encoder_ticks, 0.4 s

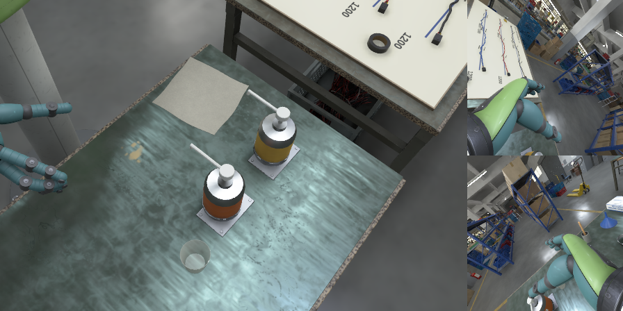R joints 19 29 1 144 16 -86 103, 509 -245 432, 76 58 -31, 60 -80 -3, 96, tips 15 -12 123, 21 106 124, 4 106 125, -13 107 122, -28 104 102. L joints 28 31 15 136 17 -95 105, 522 377 494, 91 -36 -22, -33 -93 14, 96, tips 15 12 123, 21 -106 124, 4 -106 125, -13 -107 122, -28 -104 102. Camera 848 -418 985, -19 46 -87, 86 51 8
2269,2383,2062,3682,2233,1075,3224,96,15,-12,123,21,106,124,4,106,125,-13,107,122,-28,104,102,2372,2398,2223,3600,2237,970,3241,96,15,12,123,21,-106,124,4,-106,125,-13,-107,122,-28,-104,102

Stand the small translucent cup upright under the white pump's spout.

2258,2377,2037,3662,2204,1085,3217,93,15,-7,124,21,101,125,4,101,125,-13,102,122,-28,101,104,2372,2398,2223,3600,2237,970,3241,96,15,12,123,21,-106,124,4,-106,125,-13,-107,122,-28,-104,102
